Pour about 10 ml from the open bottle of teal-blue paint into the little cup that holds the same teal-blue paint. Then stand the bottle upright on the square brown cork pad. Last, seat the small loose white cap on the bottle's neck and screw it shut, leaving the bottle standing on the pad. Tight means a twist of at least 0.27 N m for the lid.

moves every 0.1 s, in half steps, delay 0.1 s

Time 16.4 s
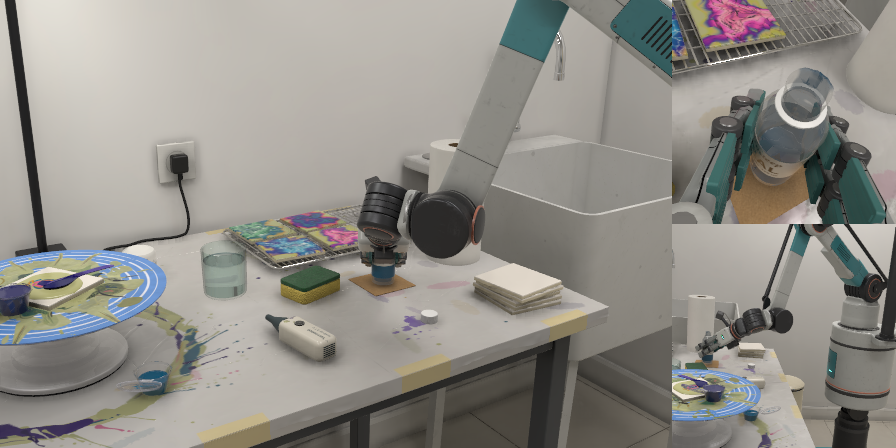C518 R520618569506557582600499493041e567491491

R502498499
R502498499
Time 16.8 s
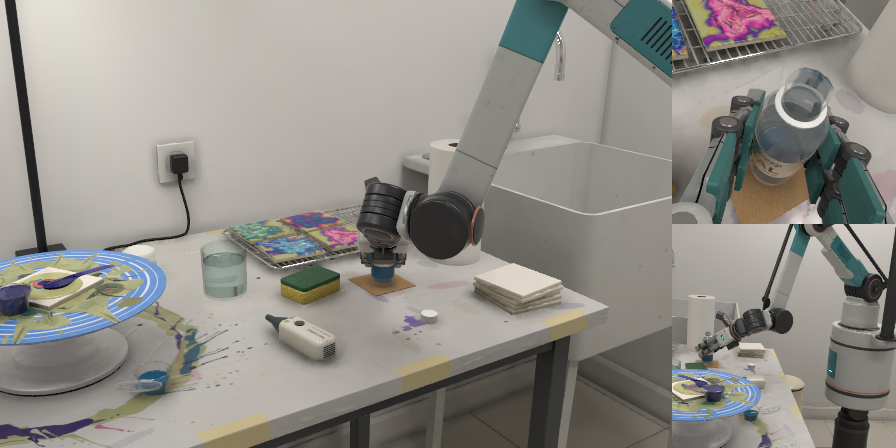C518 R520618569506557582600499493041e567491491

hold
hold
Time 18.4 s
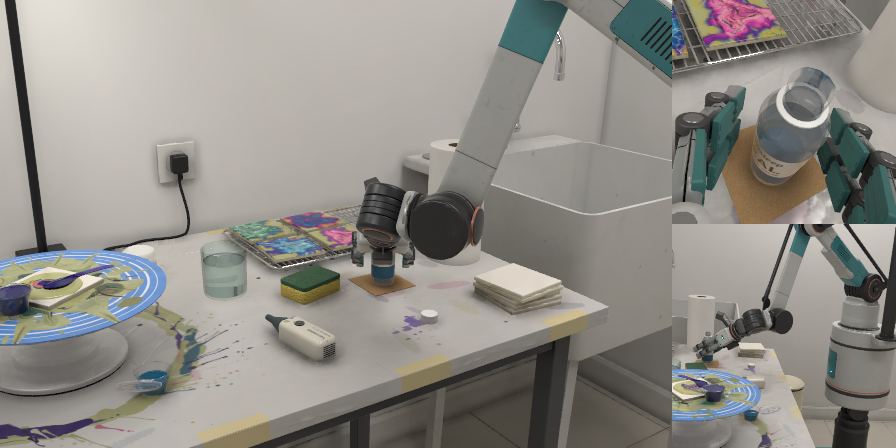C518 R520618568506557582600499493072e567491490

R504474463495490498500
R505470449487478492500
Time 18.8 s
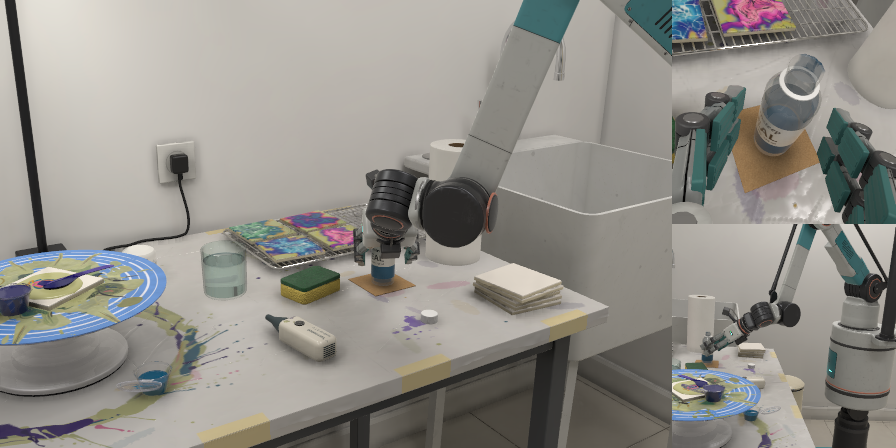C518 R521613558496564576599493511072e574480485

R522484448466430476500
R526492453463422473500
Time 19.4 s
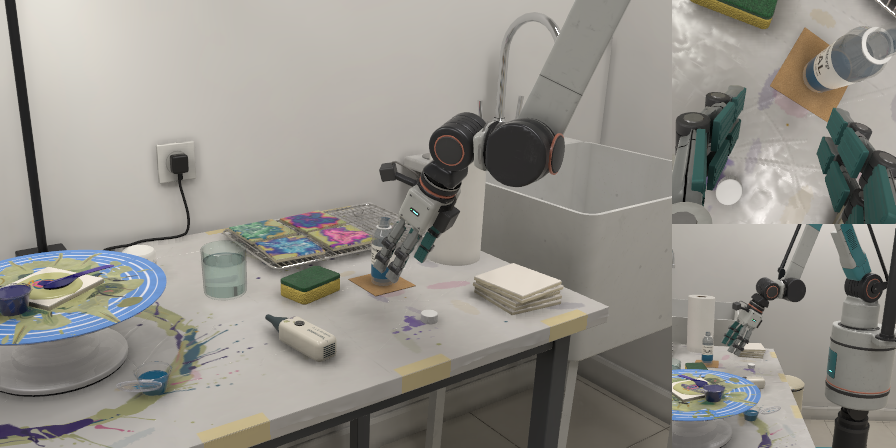C518 R528611542473591530551487585057e596464486

R528502454476412468500
R528504454480412467500
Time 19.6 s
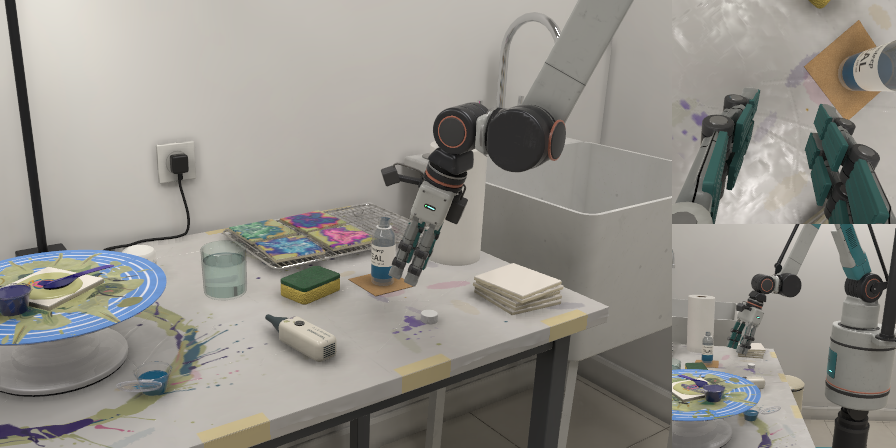C518 R531612537477596513519491598050e598464487

R526510455486418467500
R524516460493426468500
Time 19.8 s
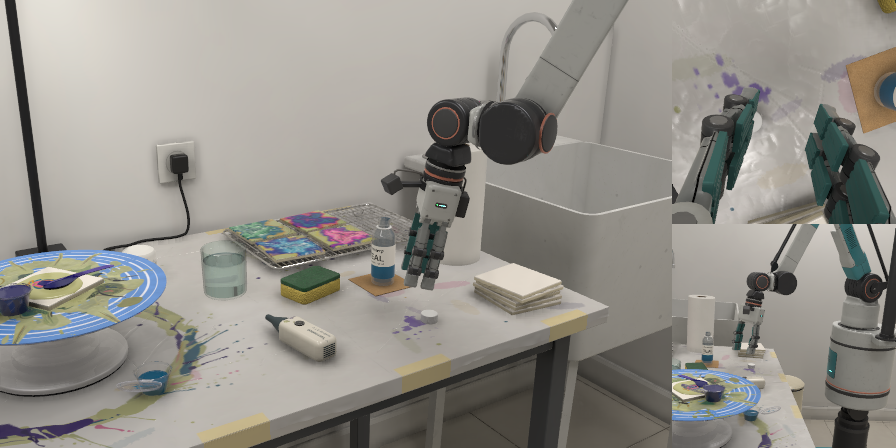C518 R534613532487599502487496599050e597464487

R521516469498444475500
R515512482501464485500
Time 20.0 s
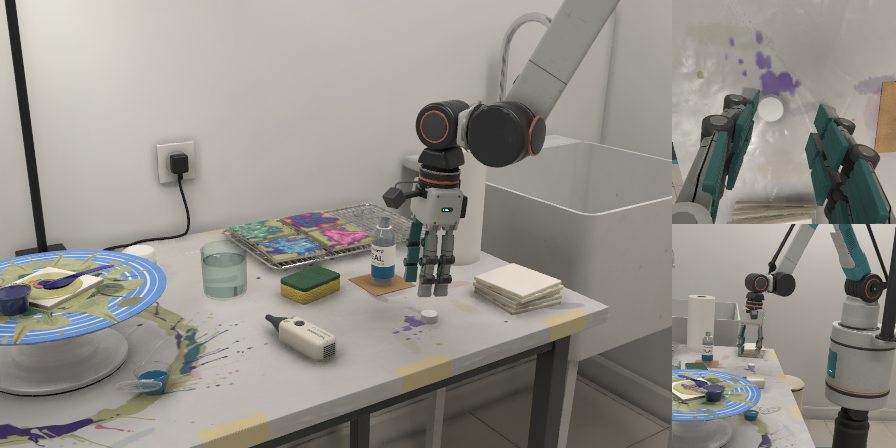C518 R536615528496600500465499594050e595466487

R509508490501480491500
hold
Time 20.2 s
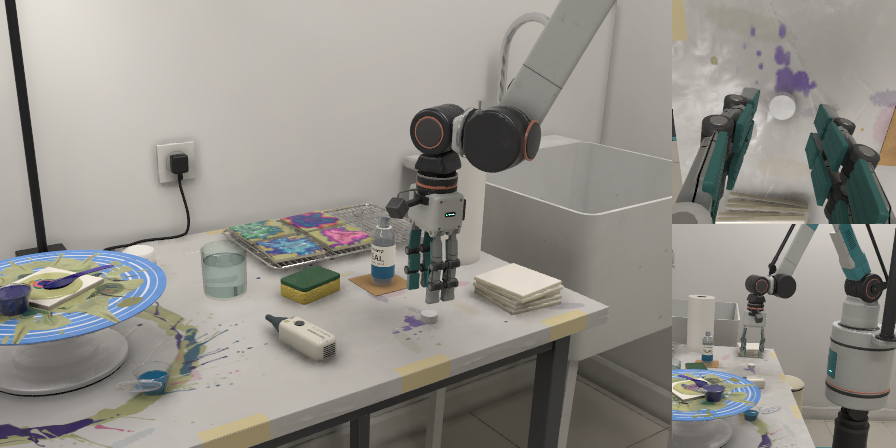C518 R537616527500600500457500590050e593467487

hold
hold
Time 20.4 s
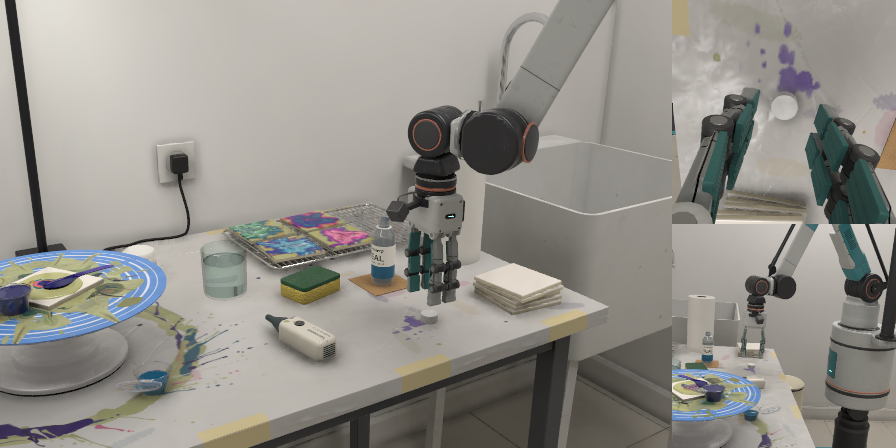C518 R537616527500600500456500590050e593467487

R502506499
R502518499500500500492
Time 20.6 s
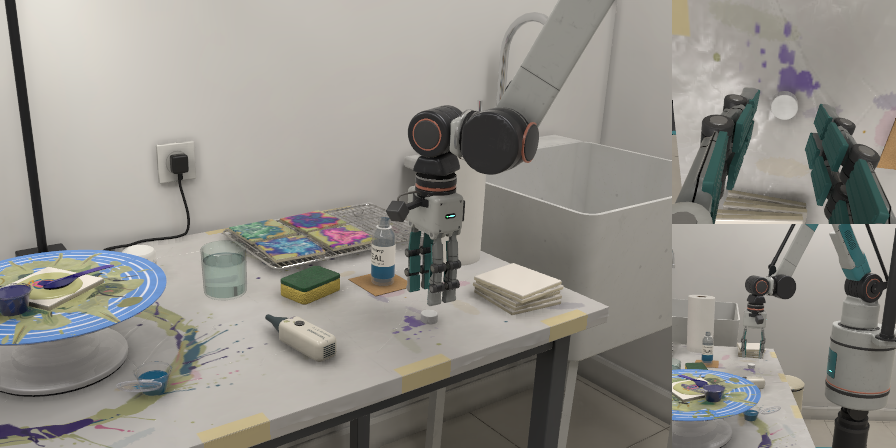C518 R537617527500600500457500590050e592467488

R502530499
R502538499
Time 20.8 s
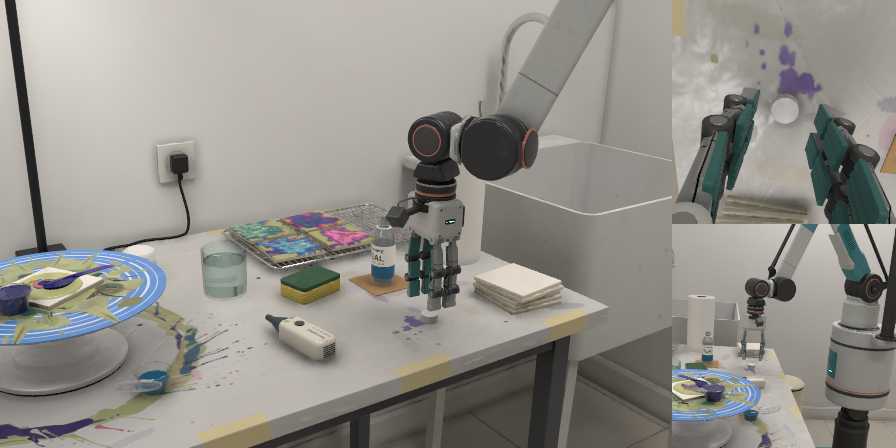C518 R537620527500600500456500590042e590469489

R502532499
R503520501
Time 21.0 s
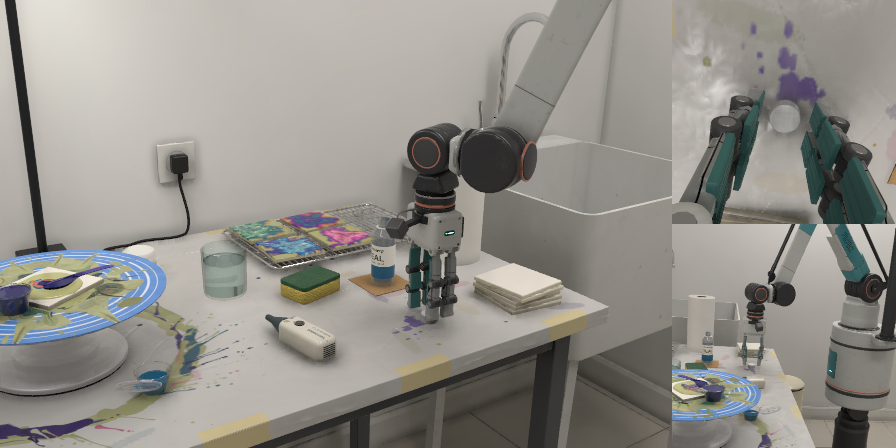C518 R537625527500600500456500590042e587472491

R504508499
R504500499
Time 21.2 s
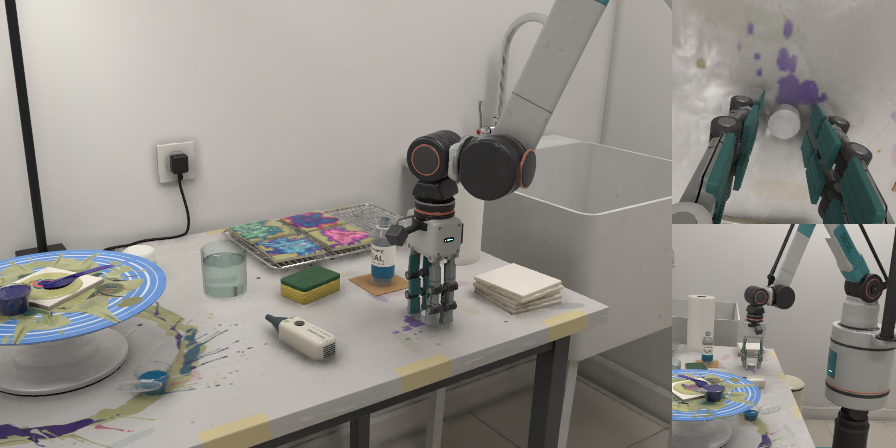C518 R537626527500600500457500590042e587473492

R502498499
R502498499501500502460
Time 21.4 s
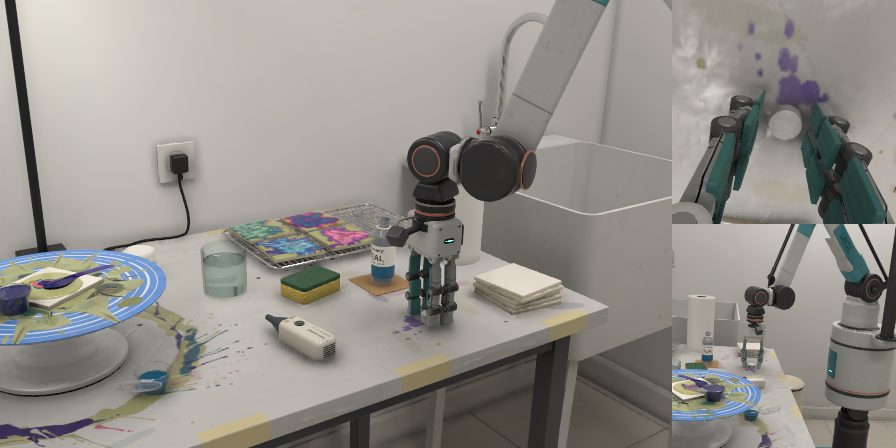C518 R537626527500600500457500590042e586473492

R502498499501500502460
R502496499500500500460
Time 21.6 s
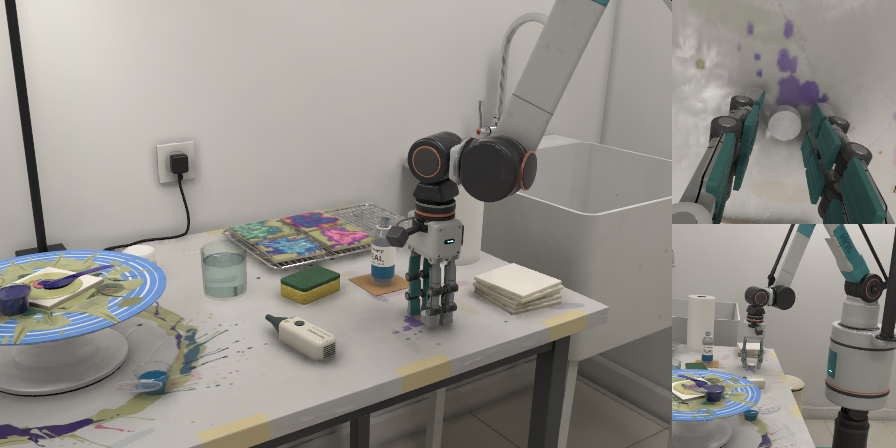C518 R537626527500600500456500590029e587473492

R502496499500500500471
hold
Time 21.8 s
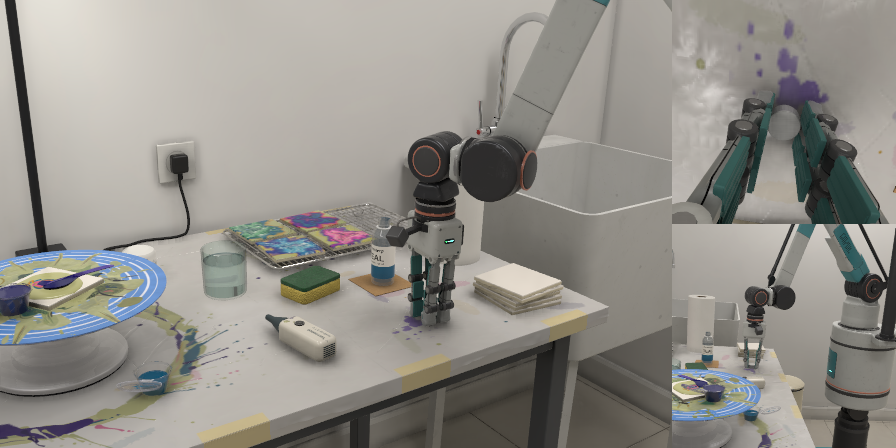C518 R537626527500600500456500590025e586473492

hold
hold
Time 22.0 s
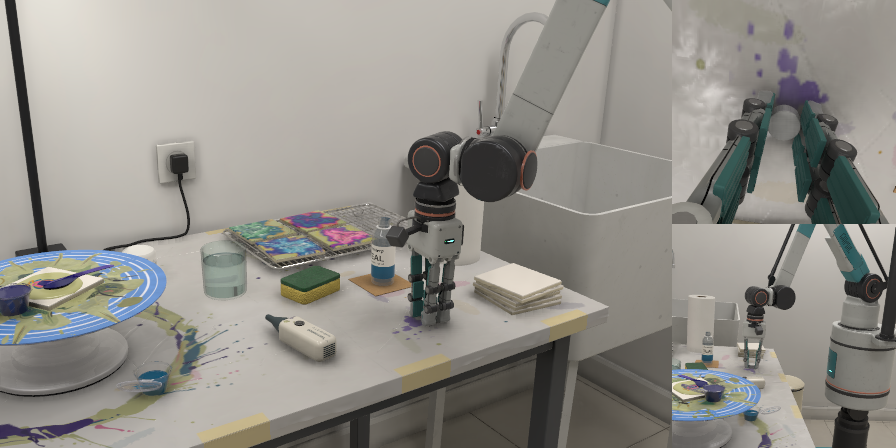C518 R537626527500600500456500590025e587473492

hold
R503486501500498500500
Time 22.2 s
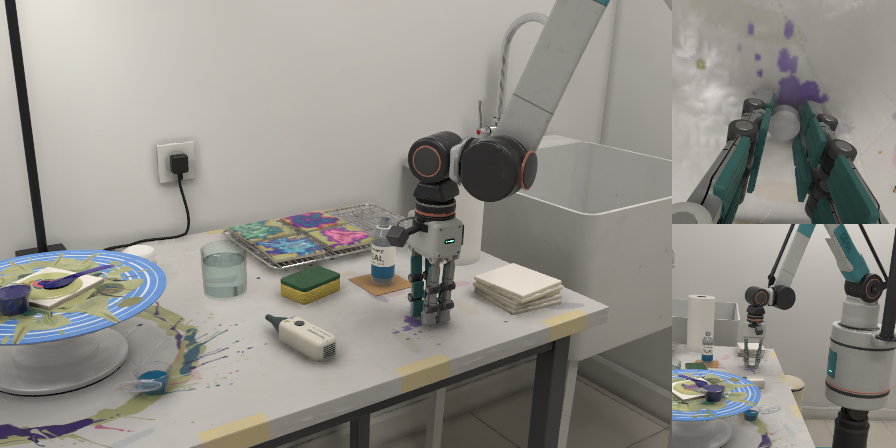C518 R537626527500600500456500590025e587473492

R499474504500494500500
R494454513500480500500
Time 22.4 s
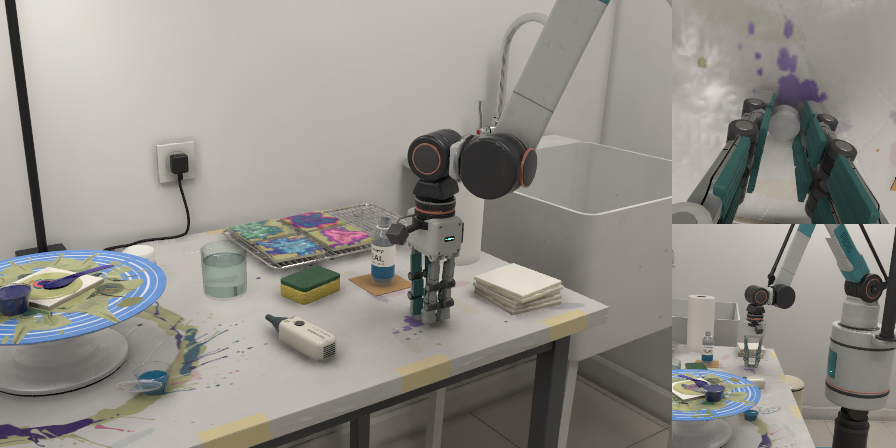C518 R537624528500600500455500589025e588472491

R487436524498462501500
R481422536499444503500
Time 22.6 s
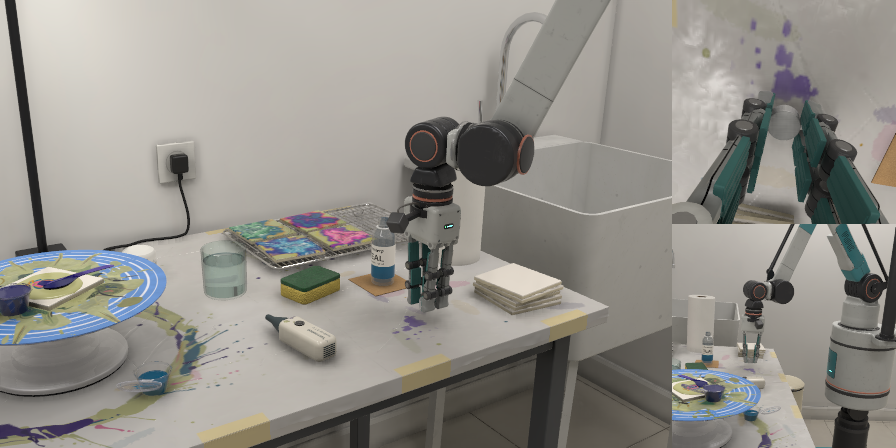C518 R535617530500600499443501582025e592468489

R473418550501428502500
R469420557501416502500
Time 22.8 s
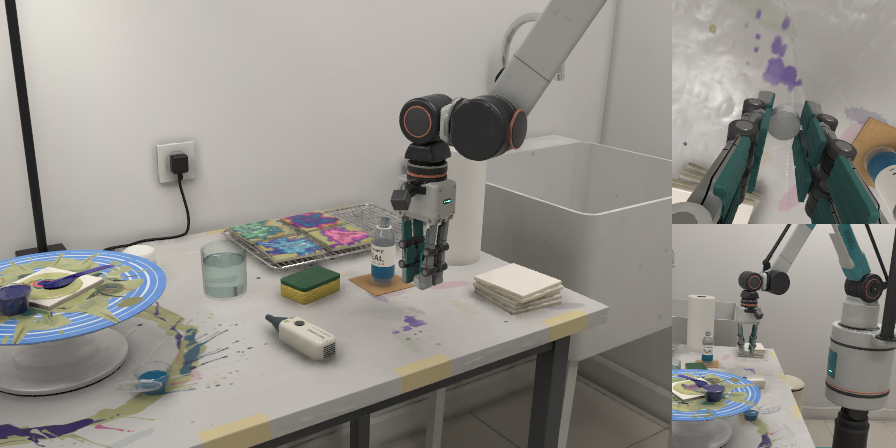C518 R532608535500600499423501564025e596465487

R467428563501412502500
R469438568501412502500
